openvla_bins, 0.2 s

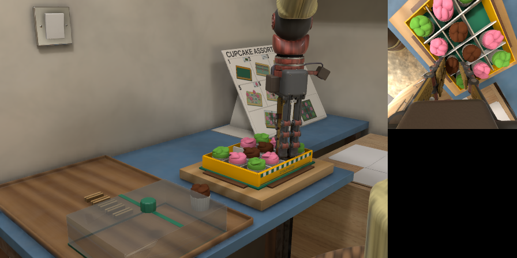R 208 37 975, 0 96 28, -21 -27 94, 32. Camera 393, 0 -96 -28

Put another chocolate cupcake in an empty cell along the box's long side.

128 128 128 128 128 128 92
